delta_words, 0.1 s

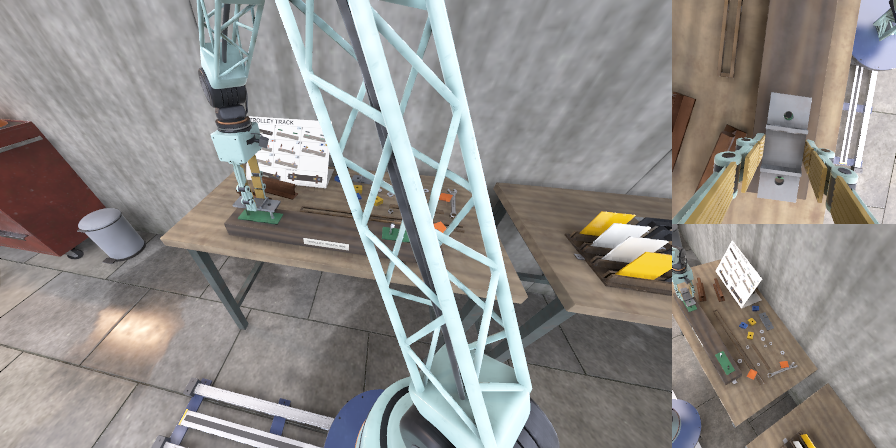R -280 453 642, 0 100 0, -19 0 -98, 57. Base. Head -20 42. Camera 597, 0 66 75, 100 0 0

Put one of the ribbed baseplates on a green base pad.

R down 1 tipright 1 close 10 B500500500
